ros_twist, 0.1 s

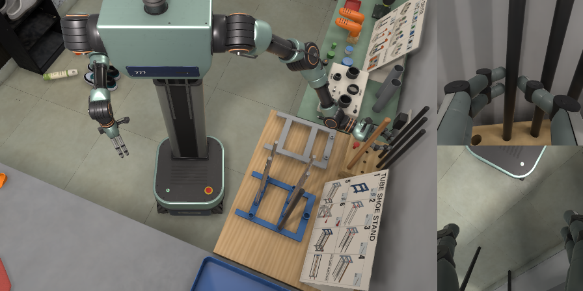R 133 -261 58, 0 0 -100, 87 49 0, 126, tips 0 -75 146, 12 74 147, -12 74 147. L 201 854 166, 51 86 0, 86 -51 0, 13, tips 0 17 146, 12 -13 148, -12 -14 147. Base. Camera 845 185 1334, -48 0 -88, -1 100 0

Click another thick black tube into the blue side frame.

right_twist: {linear: {x: 0.000, y: 0.000, z: 0.000}, angular: {x: 0.00, y: 0.00, z: 0.00}}
right_gripper: {position: 0.126}
right_thumb: {thumb_x: 0.000, thumb_y: 0.000, thumb_z: 0.000}
right_index: {index_x: 0.000, index_y: 0.000, index_z: 0.000}
right_middle: {middle_x: 0.000, middle_y: 0.000, middle_z: 0.000}
left_twist: {linear: {x: 0.000, y: 0.000, z: 0.000}, angular: {x: 0.00, y: 0.00, z: 0.00}}
left_gripper: {position: 0.000}
left_thumb: {thumb_x: 0.000, thumb_y: -0.064, thumb_z: -0.018}
left_index: {index_x: 0.000, index_y: 0.054, index_z: -0.016}
left_middle: {middle_x: 0.000, middle_y: 0.007, middle_z: -0.017}
cmd_vel: {linear: {x: 0.000, y: 0.000}, angular: {z: 0.00}}
